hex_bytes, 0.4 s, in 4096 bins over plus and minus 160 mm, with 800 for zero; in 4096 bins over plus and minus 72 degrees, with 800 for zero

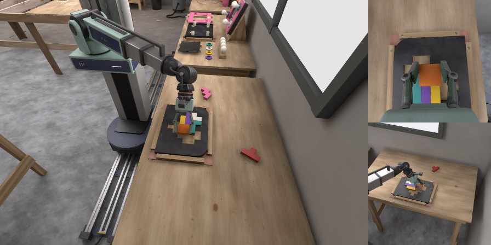R -3 573 480, -6 81 -58, -99 0 11, 50. Camera 642, 0 74 67, 100 0 0

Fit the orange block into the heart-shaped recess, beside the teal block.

7EC80182380080080097D
